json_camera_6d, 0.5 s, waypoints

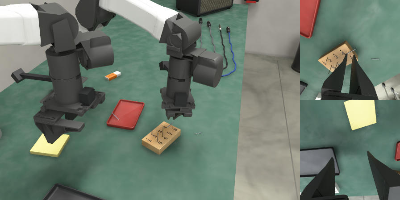R -206 64 623, 0 84 54, 26 -52 81, 75. L 59 43 765, -6 87 49, 99 1 10, 13. Camera 523, 1 -82 -57
{"right": {"position": [-0.206, 0.064, 0.623], "rotation": [-0.965, -0.138, 0.224, 0.263, -0.520, 0.812], "gripper": 0.075}, "left": {"position": [0.059, 0.043, 0.765], "rotation": [-0.084, -0.496, 0.864, 0.995, 0.009, 0.101], "gripper": 0.013}}

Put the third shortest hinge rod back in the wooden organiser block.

{"right": {"position": [-0.207, 0.064, 0.624], "rotation": [-0.965, -0.138, 0.223, 0.262, -0.520, 0.813], "gripper": 0.075}, "left": {"position": [0.061, 0.043, 0.764], "rotation": [-0.600, -0.482, 0.639, 0.799, -0.314, 0.513], "gripper": 0.013}}
